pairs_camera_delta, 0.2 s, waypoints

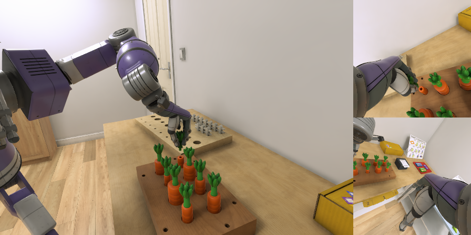R -308 23 321, 5 95 32, 83 13 -53, 96, tips 15 -12 123, 21 106 124, 4 106 125, -13 107 122. L 11 73 578, 4 93 36, -74 27 -61, 4, tips 15 -34 124, 24 -53 125, 6 -53 125, -10 -42 56. Base. Camera 391, -5 -94 -32

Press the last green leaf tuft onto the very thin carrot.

R: position x=+0 y=+0 z=+0 | L: position x=+1 y=+21 z=+7 rotation rx=+0.1 ry=+0.0 rz=+0.0 grip=-4 thumb thumb_x=+1 thumb_y=-13 thumb_z=-4 index index_x=-2 index_y=+5 index_z=-3 middle middle_x=+0 middle_y=+7 middle_z=-3 ring ring_x=+0 ring_y=+0 ring_z=+1 | base forward=+0 left=+0 turn_left=+0.0
